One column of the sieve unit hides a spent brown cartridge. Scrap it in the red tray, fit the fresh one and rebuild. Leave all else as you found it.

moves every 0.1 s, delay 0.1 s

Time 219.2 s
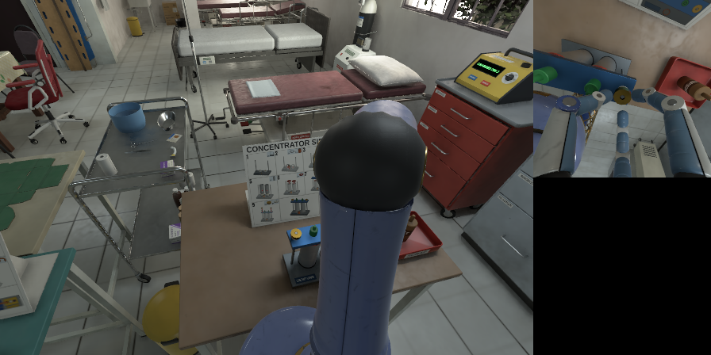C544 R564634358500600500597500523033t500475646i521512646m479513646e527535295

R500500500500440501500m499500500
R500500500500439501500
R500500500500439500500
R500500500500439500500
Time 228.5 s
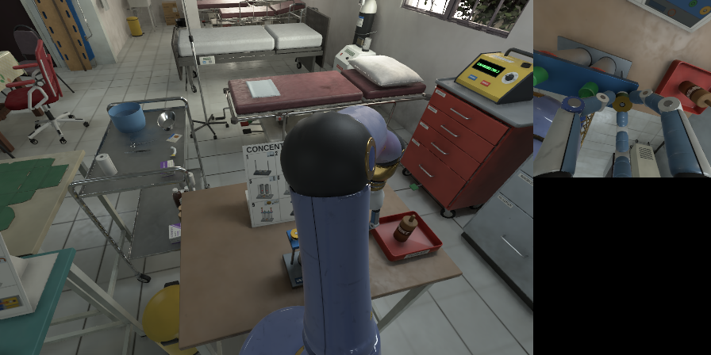C544 R564639357500600500598500483024t500480646i517510646m482510646e515539303

R500500500499561500500e474515517
R500499500499557500500t500508496i490494495m509494495
R500499500500535500500t500503499i496498499m503498499
R500500499500511500500t500499500i501500500m499500500
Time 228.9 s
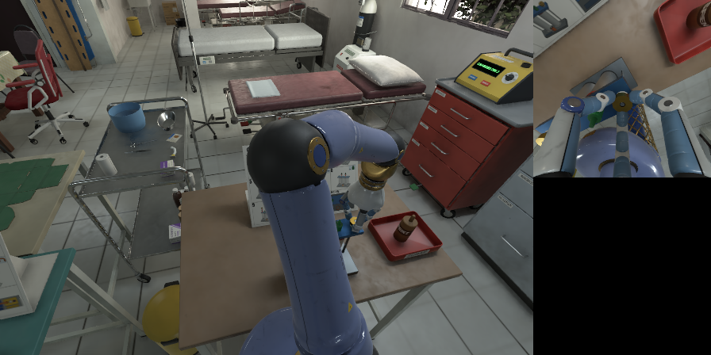C544 R564639357500600500561500420025t500480646i518510646m482511646e507545309

R500500499500499500500t500498500i501501500m499500500
Rt500498500i501501500m498501500
Rt500498500i501501500m498501500
R500499500500499500500t500498500i502502500m498501500
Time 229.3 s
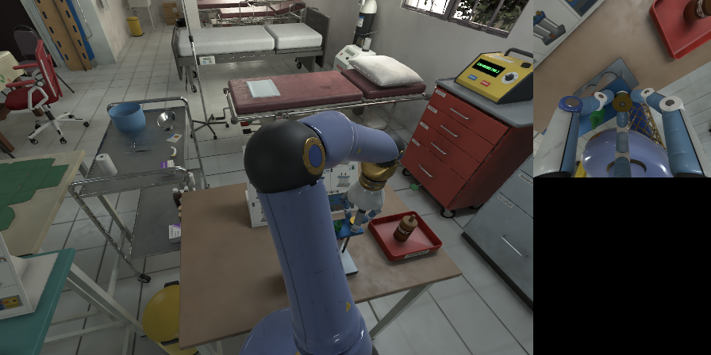C544 R564639357500600500561500421030t500477646i520511646m480512646e507545309

Rm499500500
Rt500498500m499500500
R500500500500496500500t500498500i501501500
R500496500500475500500m498501500
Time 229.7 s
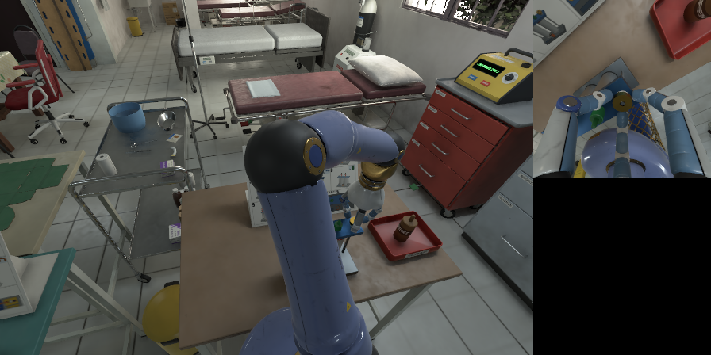C544 R564639357500600500563500423034t500475646i522513646m479512646e507544309

R500492500500453500500t500499500i501500500
R501489499500442500500i501500500
R500488500500440500500e523486480
R500491500500440500500e521489484
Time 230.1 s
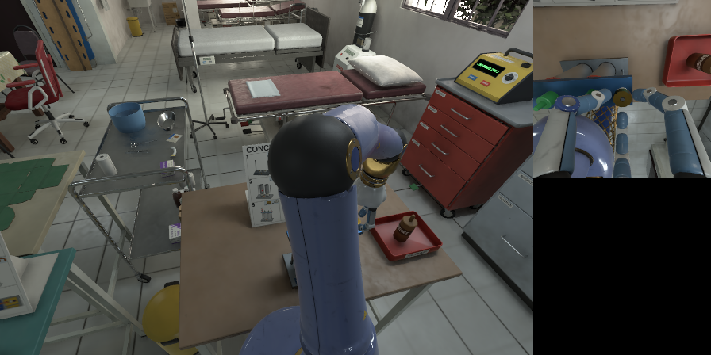C544 R564635357500600500599500488036t500474646i523513646m477513646e516538301

R500496500500439500500e519492488
R501499500500439501500e517494491
R500500500500440501500
R500500500500440500500
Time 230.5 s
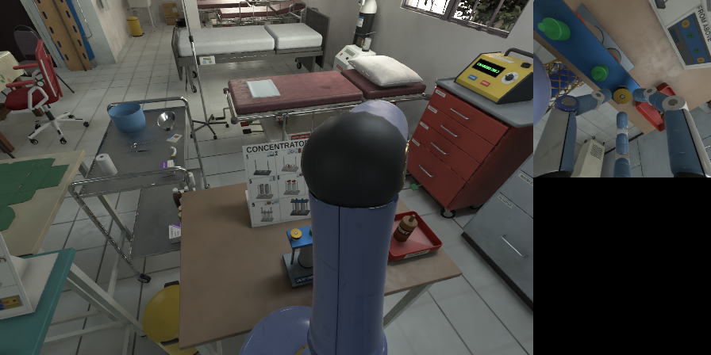C544 R564634357500600500571500570036t500474646i523513646m477513646e524535296

R500500500500439500500
R500500500500439500500
R500500500500439500500
R500500500500440501500
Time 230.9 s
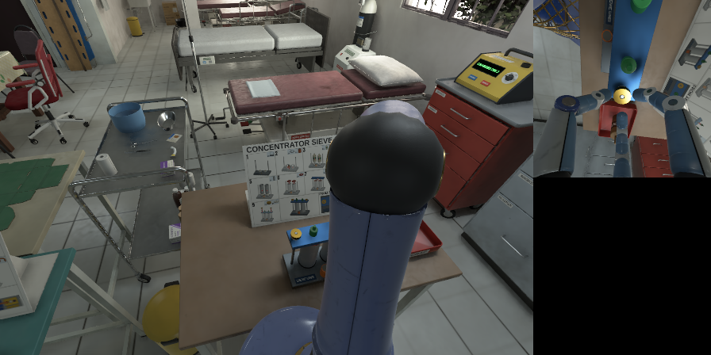C544 R564634357500600500489500599036t500474646i523513646m477513646e528534294

R500500500500440501500
R500499500500439500500
R500500500501439500500
R500506500500439500500
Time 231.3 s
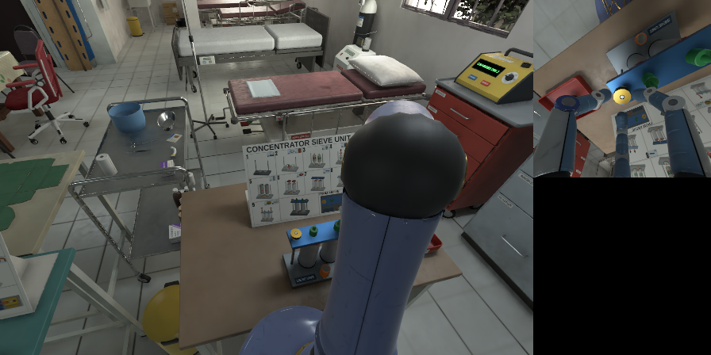C544 R564634357500600500416500554036t500474646i523513646m477513646e531534293

R500511500500440500500
R500512500500440500500e501502506
R500509500500444500500t500502500i498499500m501499500
R499505500500465500500t500505500i496498500m503498500
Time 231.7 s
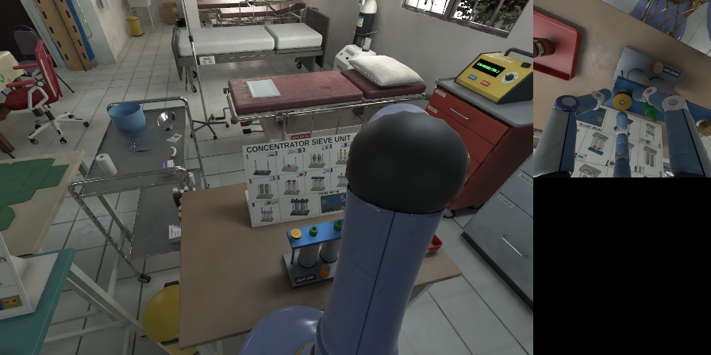C544 R564639358500600499404500471036t500474646i522513646m477513646e532535295

hold
R500500500501500500500t500505500i496498500m503498500
R500499500501507500500t500499500i497498500m503498501
R500499500500527500500t500499500m503498501
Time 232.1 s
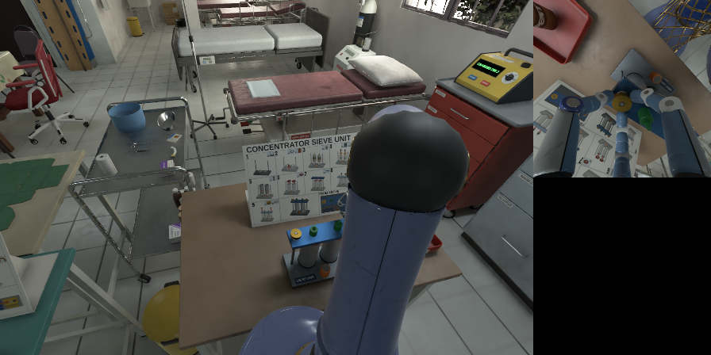C544 R564639357500600500407500464028t500478647i519511647m481511646e533534295

R500500500500548500500t500504499i497498499m502499499
R500500500500558500500t500508497i493496496m506497496
R500500500500561500500t500511496i488494494m510494494
R500500500499561500500t500512495i485493492m513492493e491502505
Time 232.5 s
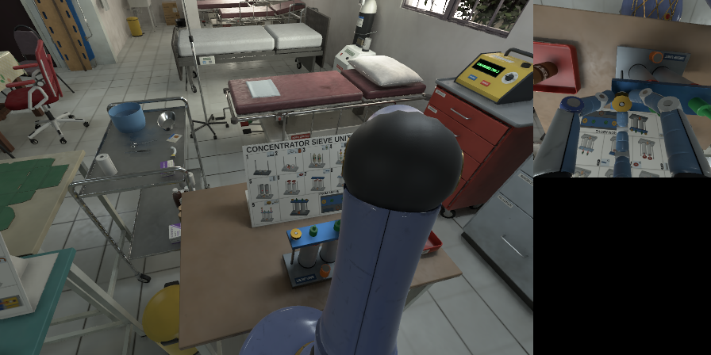C544 R564639357500600500408500540025t500479646i518509646m482511646e531535295

R500500500499561500500m513491493
R500500500500560500500
R500500500500560500500
R500500500500561500500e489502505
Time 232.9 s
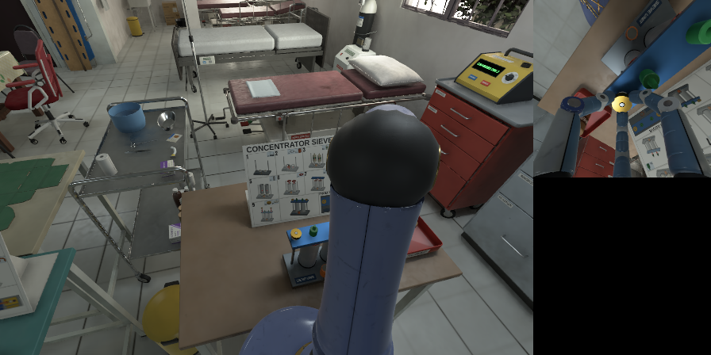C544 R564639357500600500473500596024t500480646i517510646m482511646e527535297

R500500500500561500500
R500499500500561500500
R500500500500561500500
R500500500500561500500e482506509
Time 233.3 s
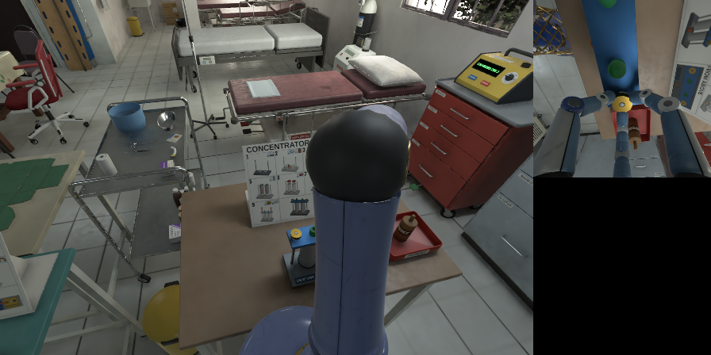C544 R564639357500600500558500581024t500480646i517510646m482511646e522537300

R500500500500561500500
R500500500499561500500
R500500499499561500500
R500500499500561500500e475513514
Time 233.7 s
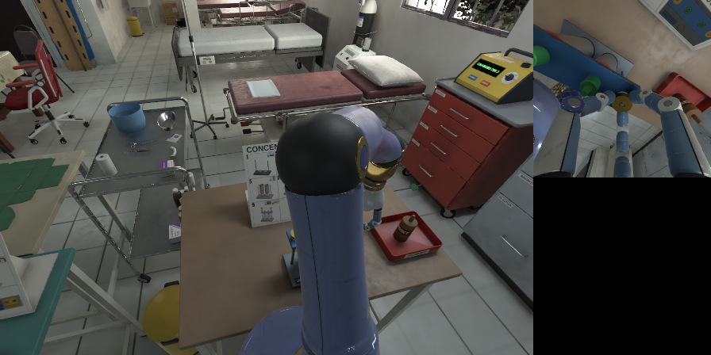C544 R564639357500600500600500505024t500480646i518509646m483511646e514540305

R500500500500561499500t500511495i485493493m512492494
R500500500499560499500
R500500500500556500500
R500500499500536500500
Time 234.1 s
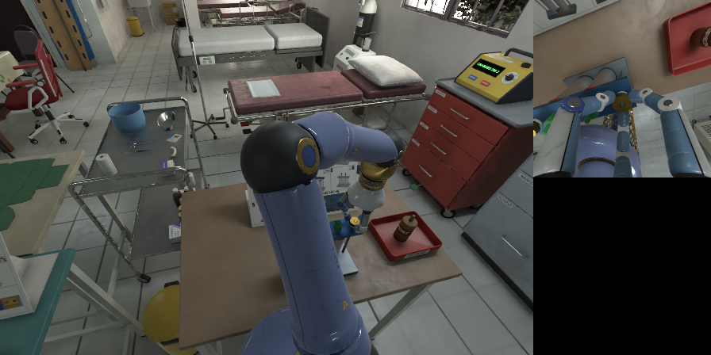C544 R564639357500600500568500427024t500480646i518508646m483513646e503548312

R500499499500514500500i484495493m510489494
hold
Ri483497493m509488494
Rt500509496i488497495m508492496
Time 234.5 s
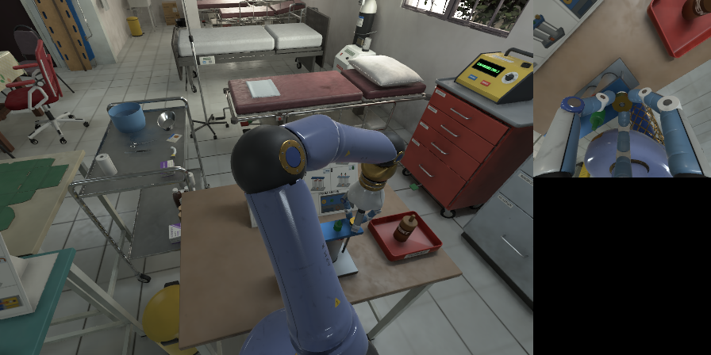C544 R564639357500600500559500419024t500480646i518508646m484513646e502549312

R499500499500499500500t500503499i496499499m503497499
Rt500499500i501500500m500501500
R500499499500499500500t500499500m499501500
R500499500500498500500t500498500i501501500m498501500
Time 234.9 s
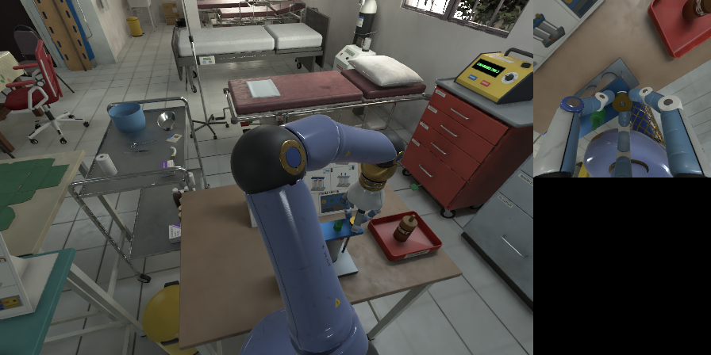C544 R564639357500600500559500419028t500478646i520508646m483514646e502549312

Rt500498500i501501500m497501500
R500498500t500494500i504504500m495502500
R500491500500499500500t500493500i505505500m494501500
R500482500i504505500m495500500
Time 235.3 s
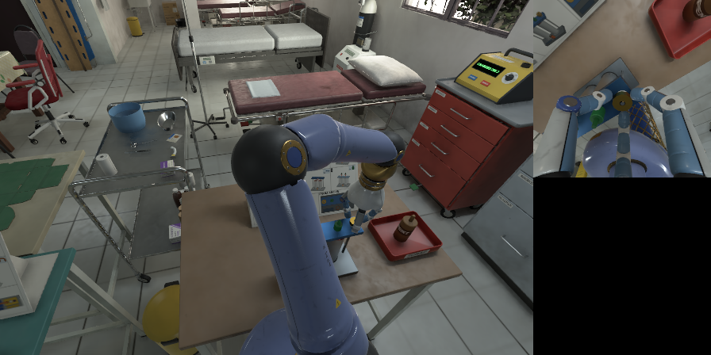C544 R564638357500600500561500421038t500473647i524511646m478516646e502548311

R500471500m496500500
R499464500t500498500i502503500m497500500
R499468499499500500500t500497500i503502500m496501500e498496492
R499477499
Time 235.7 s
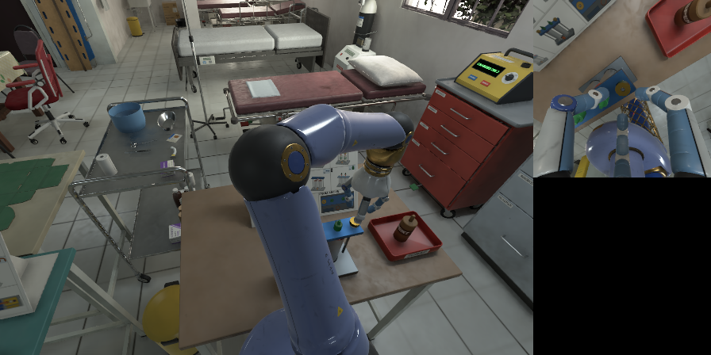C544 R563625357501600500561500421046t500469647i527515646m474516646e502545307

R499485501499499500500t500493500i506504500m493504500
R500489500500498500500t500497500i502502500m497501500
R500492499500498501500t500493500i506504500m494503500
R499492500500498501500t500497500i503501500m498501500
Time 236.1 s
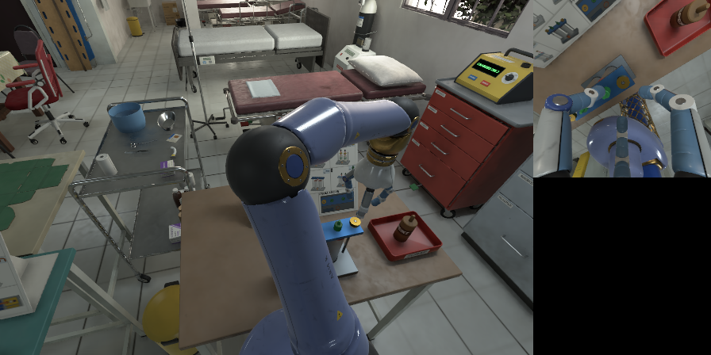C544 R563619357500600500563500422057t500463647i531518647m468518646e502544305

R499492501500498500500t500493500i507504500m494504500
R499492500500498500500t500498500i502501500m498502500
R499492499500498500500t500493500i506504500m494504500
R499492500499498500500t500498500i502501500m497501500
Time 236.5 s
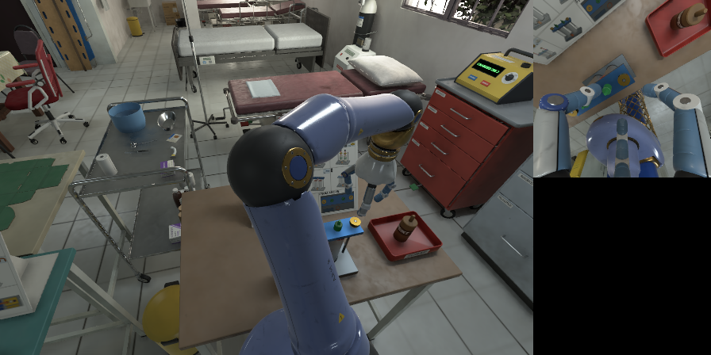C544 R563616357500600500565500424069t500457647i536521647m464521646e503543303

R499492500499498500500t500493500i507504500m493504500
R499492500500498500500t500498500i503501500m497501500
R499492500t500493500i506504500m494504500
R499492500500498500500t500498500i502501500m498501500
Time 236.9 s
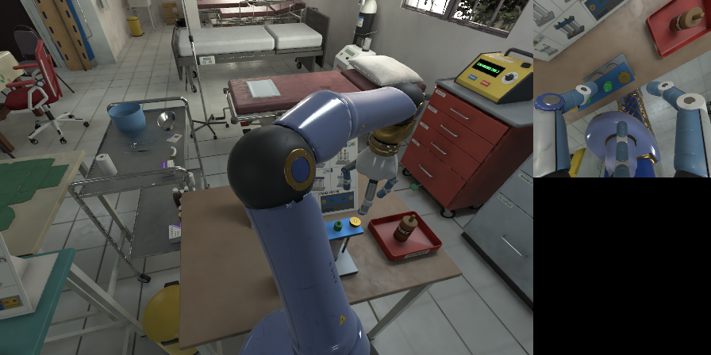C544 R562613357500600500567500426081t500452647i542524647m458524646e503543302

R499493500500498500500t500493500i506504500m494504500
R499494500500498500500t500489500i510506500m490506500
R499496500t500485500i514508500m486508500
Rt500483500i515509500m485509500
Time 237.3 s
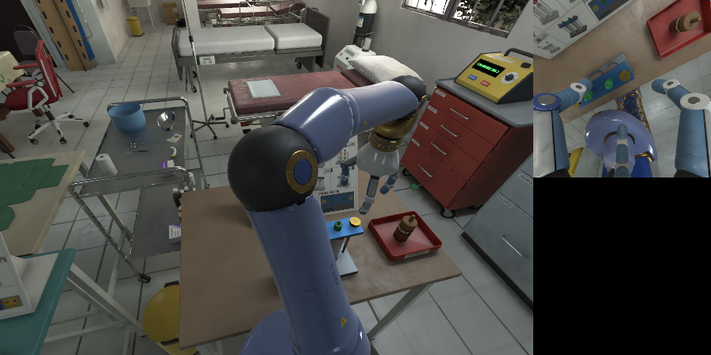C544 R562610357500600500569500428105t500439647i552530647m448530647e503542301

Rt500483500i515509500m485509500
Rt500487501i514508500m486508500
Rt500491500
hold
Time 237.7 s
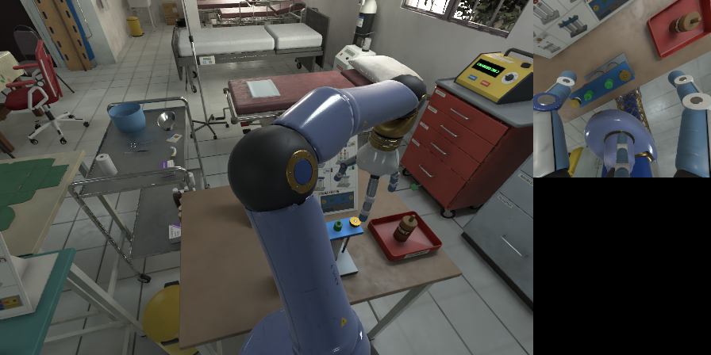C544 R562610357500600500569500428142t500420647i571541647m429541647e503542301

Rt500498499
hold
hold
hold
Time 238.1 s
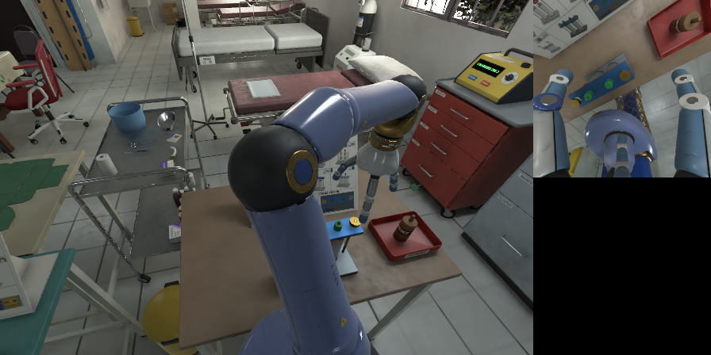C544 R562610357500600500569500428142t500418647i571541647m429541647e503542301

hold
hold
hold
hold
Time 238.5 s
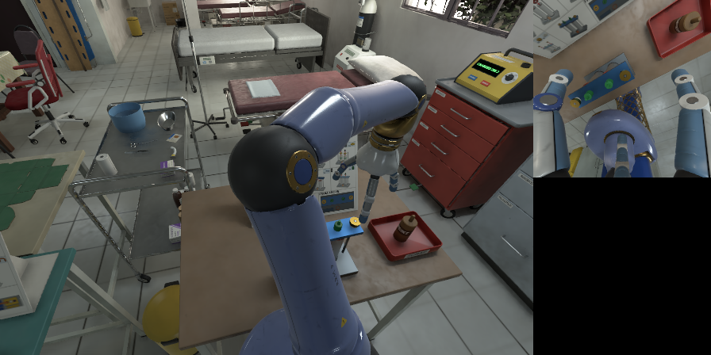C544 R562610357500600500569500428142t500418647i571541647m429541647e503542301

hold
hold
hold
hold
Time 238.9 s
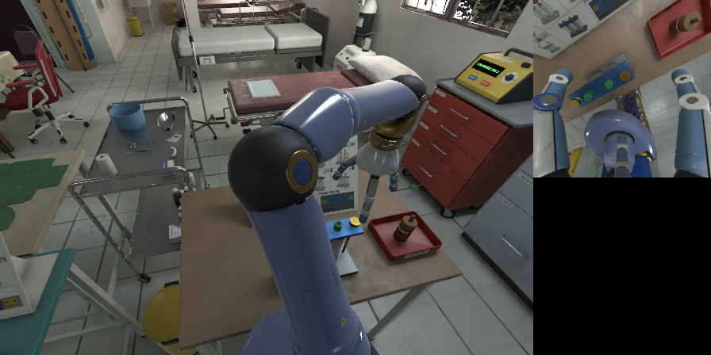C544 R562610357500600500569500428142t500418647i571541647m429541647e503542301

done
